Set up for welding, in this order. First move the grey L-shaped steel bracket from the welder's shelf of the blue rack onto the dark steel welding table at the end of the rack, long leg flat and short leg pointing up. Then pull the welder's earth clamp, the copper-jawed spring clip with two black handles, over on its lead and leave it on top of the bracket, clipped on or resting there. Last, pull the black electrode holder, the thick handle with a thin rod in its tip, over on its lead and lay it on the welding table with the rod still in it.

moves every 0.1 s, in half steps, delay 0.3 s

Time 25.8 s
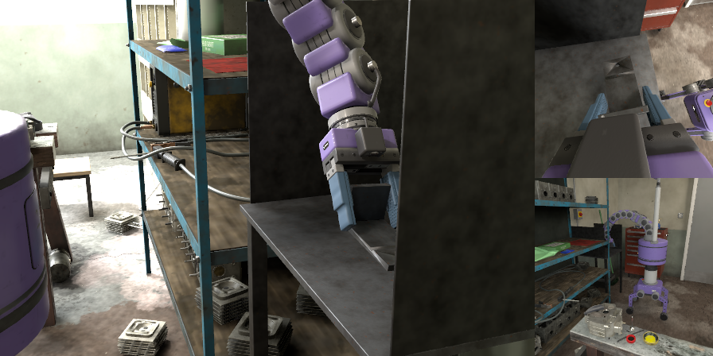C516 R535574436508577436403491478065e496480468

R529536508491518491500e518594524
R521534505493510493500
R511528504
R505522503
R500512502
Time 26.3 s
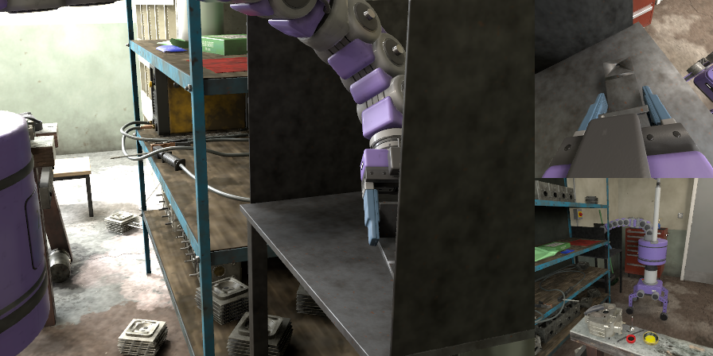C516 R545583439496571430400499504065e503503472

R498504500
hold
R500500500
hold
hold
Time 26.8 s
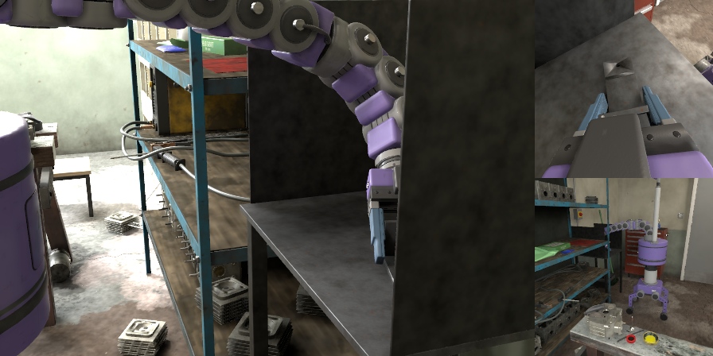C516 R546588440497569428400500504065e503509473

R498494500498500498500
hold
hold
R498494498500500500500
R498494500
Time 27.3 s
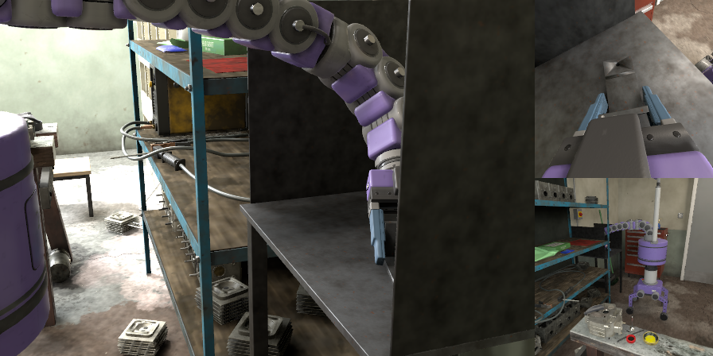C516 R546588440497569428400501504065e503509473

R498494500498500498500
hold
hold
R500496498500500500519
hold
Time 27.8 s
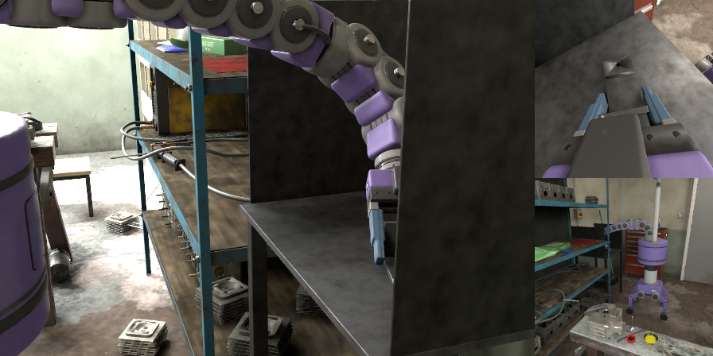C516 R546588440498569428400501504065e503508473

hold
hold
hold
R498498498
R498498500
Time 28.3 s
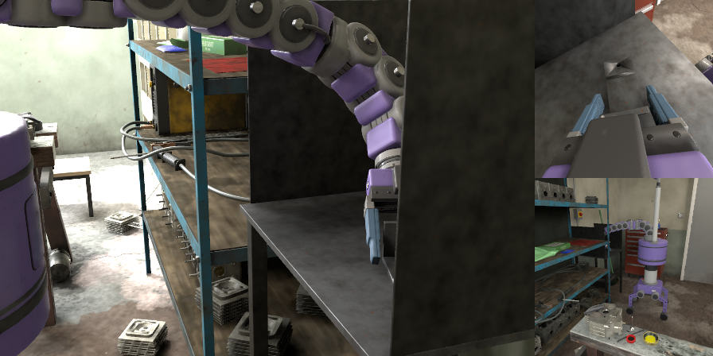C516 R546588440498570428400501504084e503508473

R499494504502500502500
R499486508504500501500
R500470514
R497456523502498500493
R490448528505494503500
R480444527507486507483
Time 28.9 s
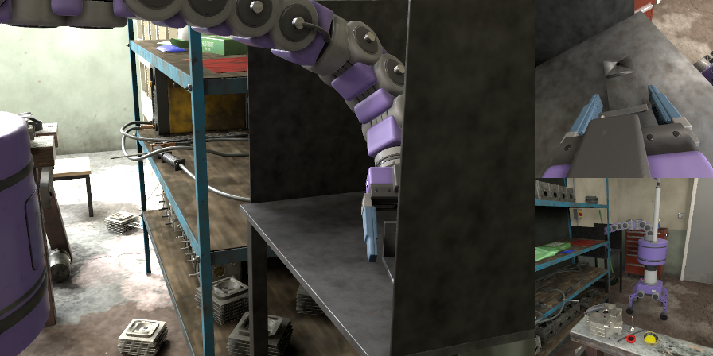C516 R546586441497571429400500504084e503506474

R469450523509478509500
R462454516514472510500
R453462507516468512490
R447470500516464514500
R443474497516462514500
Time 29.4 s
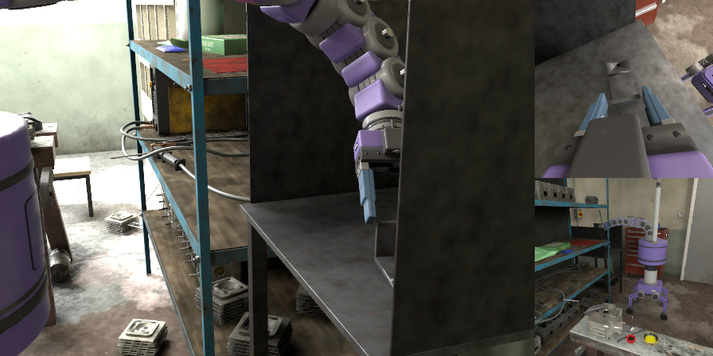C516 R541574448503575434401496490062e496484476

R440476493516460512500e436436492
R439480487513456508500
R439478473513452504500
R439484469512454500500e417466502
R443500470510454498500
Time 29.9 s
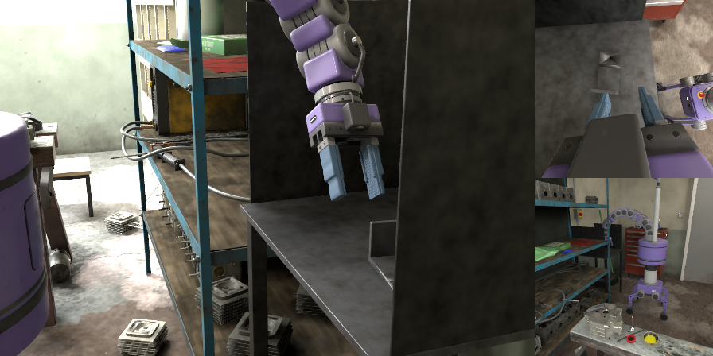C516 R526568448516584448411489455051e480464473

R448498461507456493500
R448500467507460493500
R460500474505468493500
R478498485504482497500
hold
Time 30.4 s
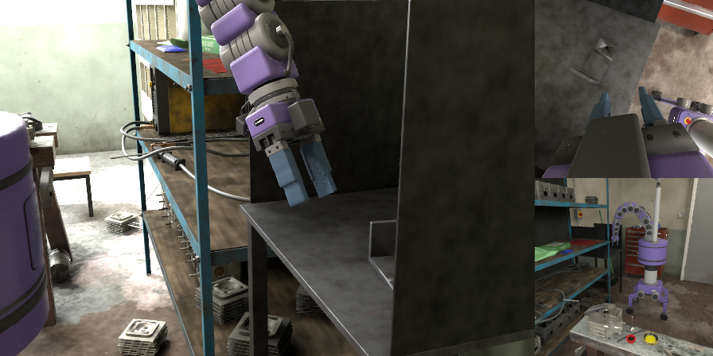C516 R511565438539586467439498421051e459459473

hold
hold
B500501500
B498506500
B495516501
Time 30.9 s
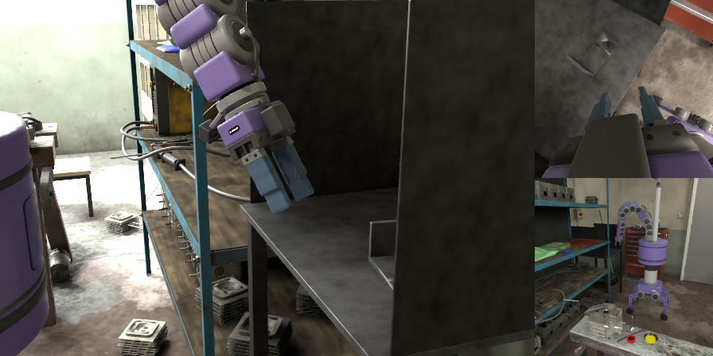C516 R507565436544586474449500414051e456460473

B491527501
B488537501
B485545501
B483551502
B481556502
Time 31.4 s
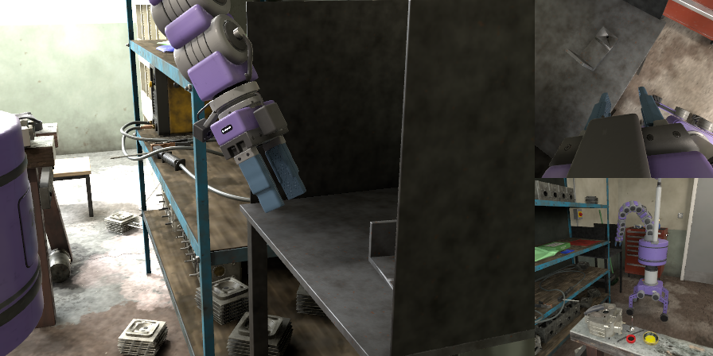C516 R501565441544586474449500414051e448460482

B480560502
B479562502
B479561503
B480559503
B481556502
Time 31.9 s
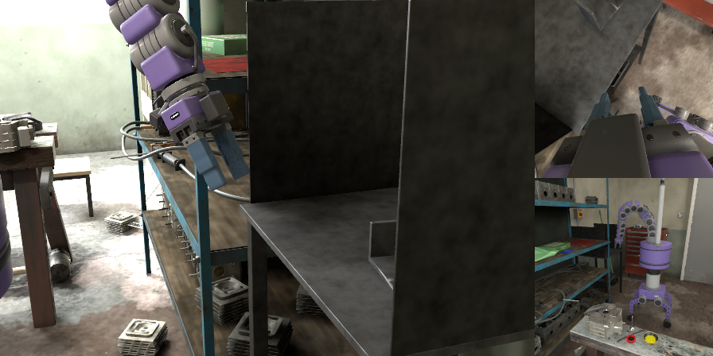C516 R479565467544586474449500414051e425460507

B483550502
B486543502
B489535501
B491526501
B495515501
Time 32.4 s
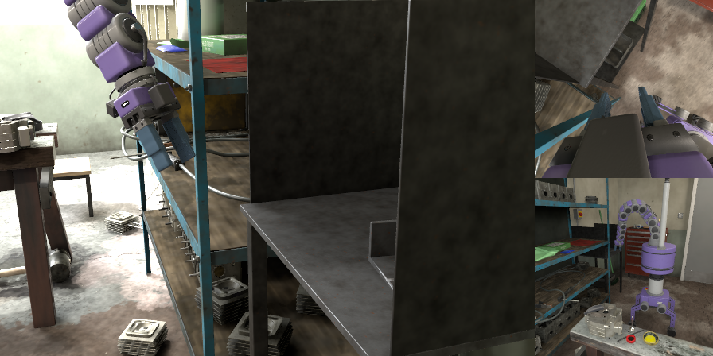C516 R457565492545586474450500413051e404460530

B499507500
B501508500
B501518501
B502532502
B503544503
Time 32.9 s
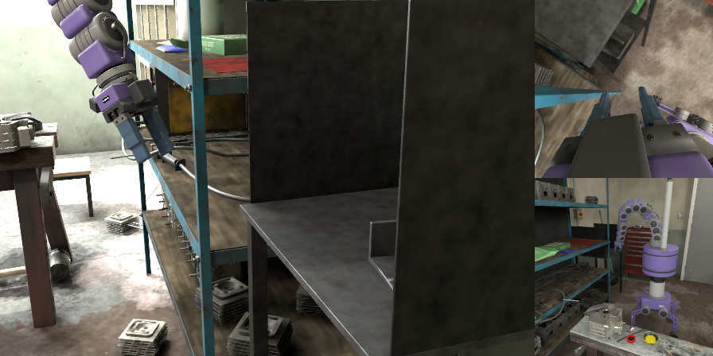C516 R450565500544586475450500413051e399460536

B504553503
B505558504
B505561504
B504562504
B504561504
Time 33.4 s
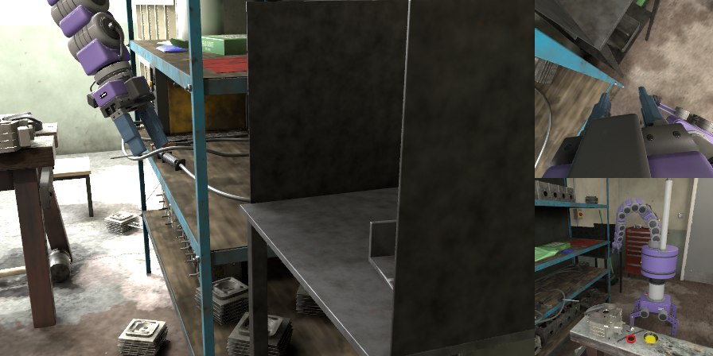C516 R443565521545586475451500413051e388460562

B504558505
B504553504
B504545503
B503536503
B502525502
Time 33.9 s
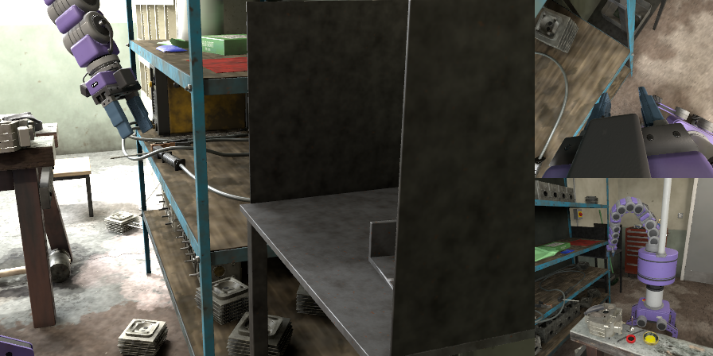C516 R430565555545586476452500412051e376460592

B501513501
B501506500
B502511501
B505524503
B507537504
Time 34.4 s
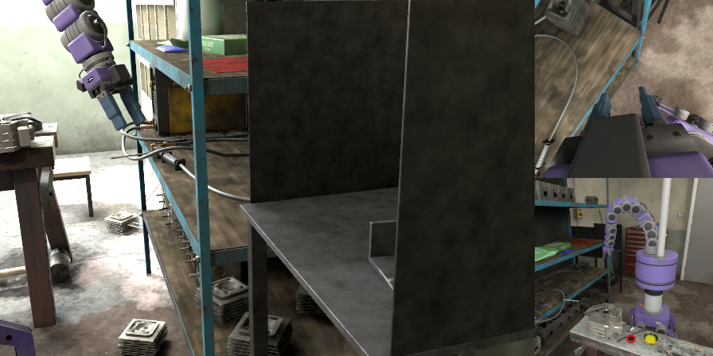C516 R424565570545586476453500412051e373460603

B509547504
B511554505
B512559506
R498498500 B512561507
B513561507
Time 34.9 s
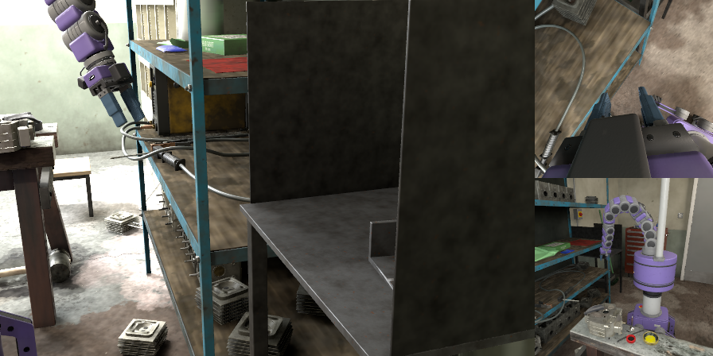C516 R419565587546586477454500411051e364460626

B513559506
B512556506
B510550505
B508542504
B506532504
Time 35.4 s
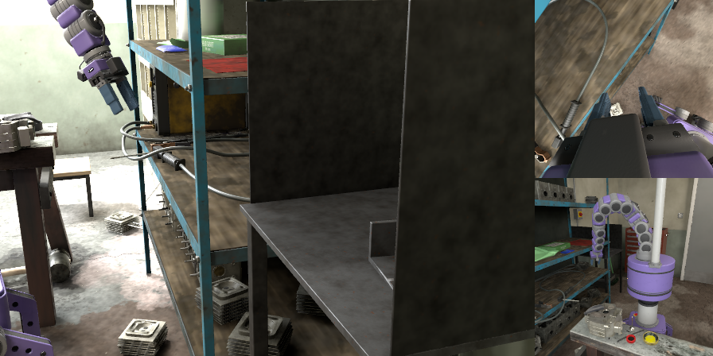C516 R409565624546586478456500410051e354460659

B504520503
B502509501
hold
hold
hold
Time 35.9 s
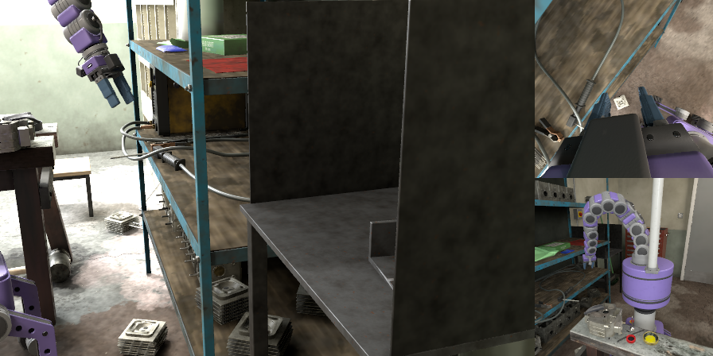C516 R403565644547586478458500409051e350460674

hold
hold
hold
hold
hold
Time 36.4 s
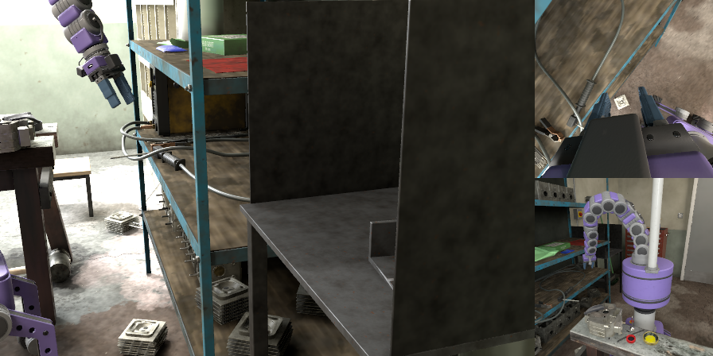C516 R403565643546586479458500409051e349460675

hold
R499502508502496498497
R501506522502490498495
R502514542501482496500
R503522562503474493497
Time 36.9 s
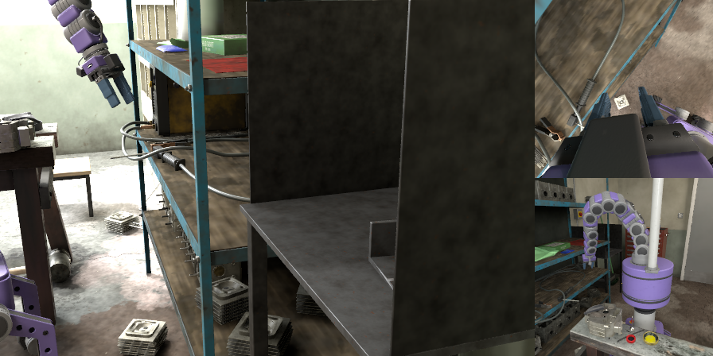C516 R403566644547586479459501409049e348461676

R504528578505468491500
R506534592507462491500
R505538598507458491500
R504538603509456491497
R503536601507458491500e491546520
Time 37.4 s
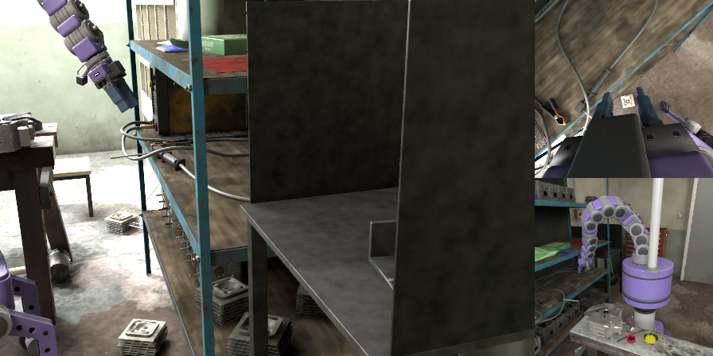C516 R405573662556583495484505401043e339473685

R503536601505462491500
R507534596503466493500
R505532598501466496500e538516508
R509532596497470496500e554504510
R511532596495474497500e550512511
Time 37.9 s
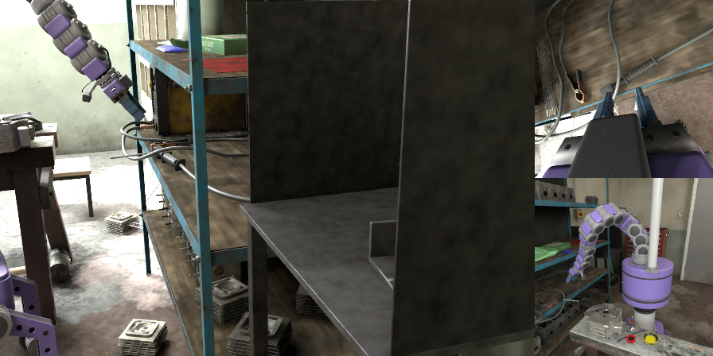C516 R407583691559578519521508403040e334487691

R508528594496474499500e547520505
R508530592496474499500e544526499
R510526592498476498500e553524502
R509526584498478500500e564522510
R508524568498482500500e557520516
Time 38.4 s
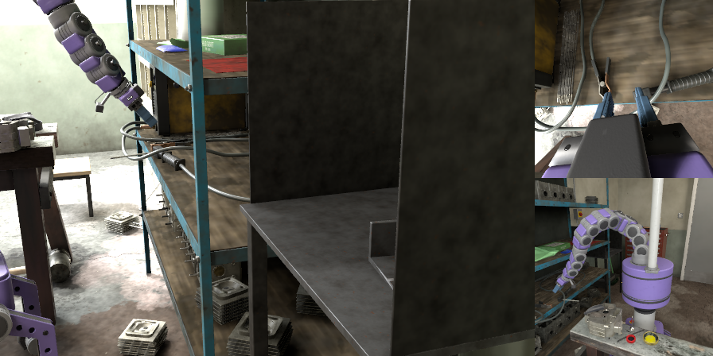C516 R408594718555578530545502411040e346492693

R508516551498486500500e543516514
R506508525498492500500e525512504
R505498505500496500500e514506498
hold
hold
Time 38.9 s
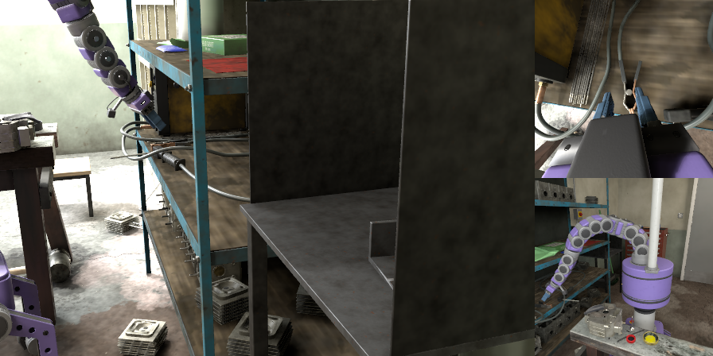C516 R410600735550579535557500418040e357496697

R504498501502500500497
R511502504502500498493
R520508511
R529512516502500498496
R540516520
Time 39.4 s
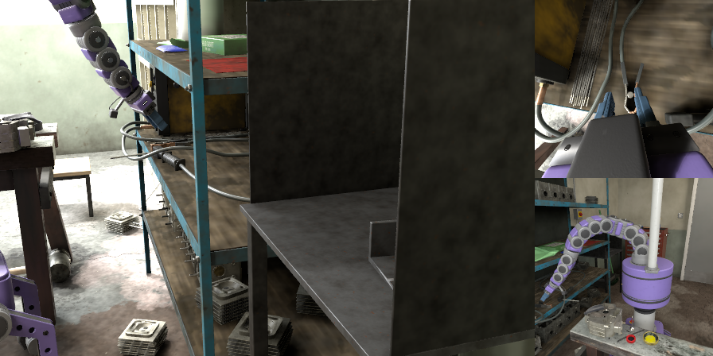C516 R411600736550579536558500419033e359497697

R546518523503500495500
R544520524
R537522519
R531522516
R522526513500500500500
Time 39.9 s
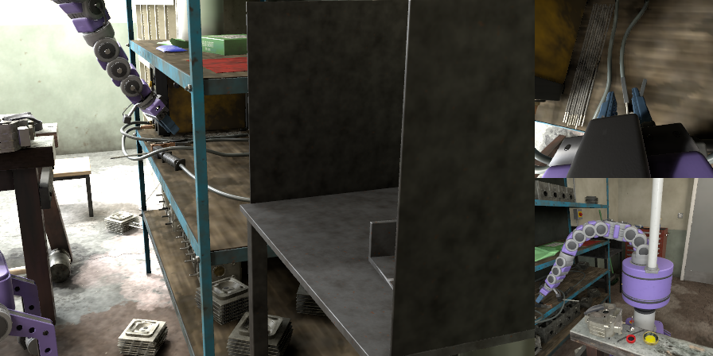C516 R421606743552577537558500419029e369505698

R513526506498500502500
R509520503498500502500
R504518499
R502514498498500500500
R502504498
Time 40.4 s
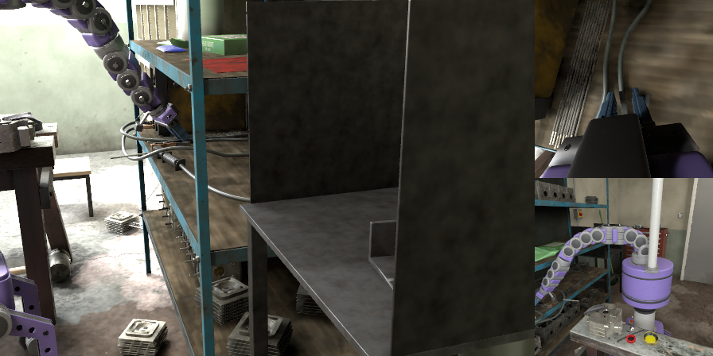C516 R427614747551578536558500419029e371515700

hold
hold
hold
hold
hold
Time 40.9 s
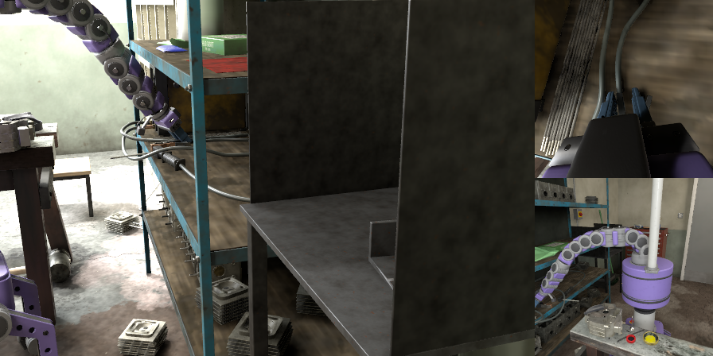C516 R428616747550579536558500419029e370518701

R497496496
hold
hold
R497496496500500500470
hold
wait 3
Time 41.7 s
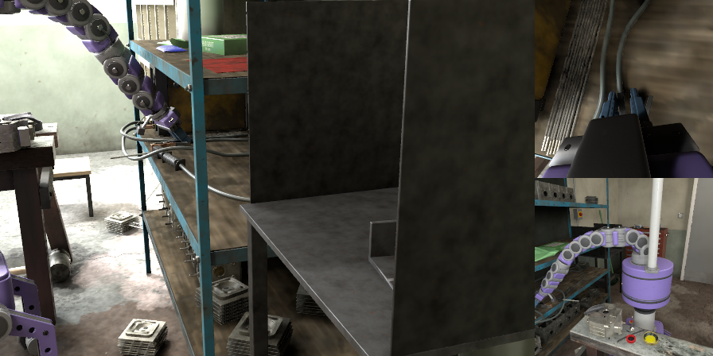C516 R428616747550579536558500419015e369518702

hold
R495494493
R493490491
R487482492500500502500
R480472489
R463468485501500508500
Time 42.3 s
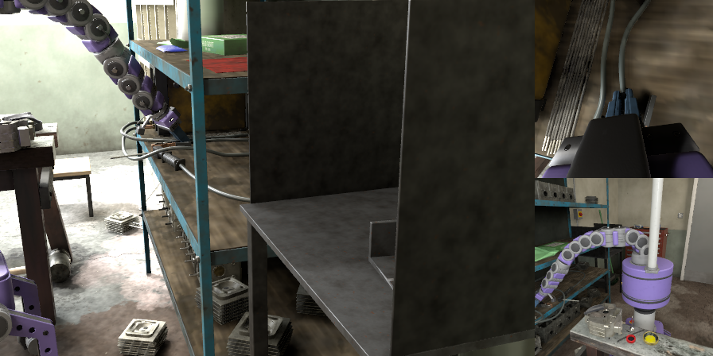C516 R427616747551579535558499418010e370517701

R446474478500502516500
R432478476500502524500
R411494471497502535500
R398502471498500543500
R390502468499500547500
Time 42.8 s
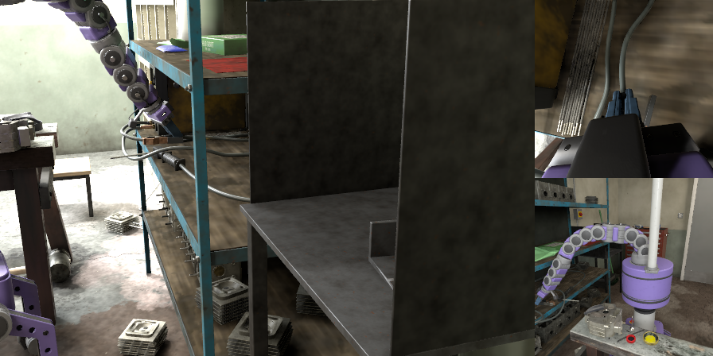C516 R418609744545582535557504418010e369504699

R373500465500498555500
R376486468500494553500e503472481
R389468474503490548500e508462487
R393452478505486544500
R399440477506480538500
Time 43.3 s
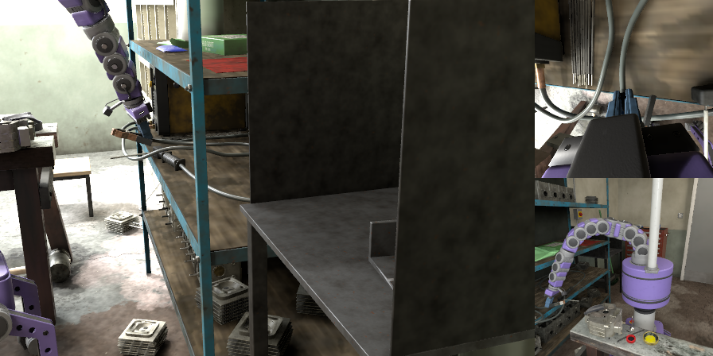C516 R391610735511594532550523417010e366496694

R414426477508472529500
R431416474513464520500
R450410467516456512500
R470404464516448502500
R486404460519442491500
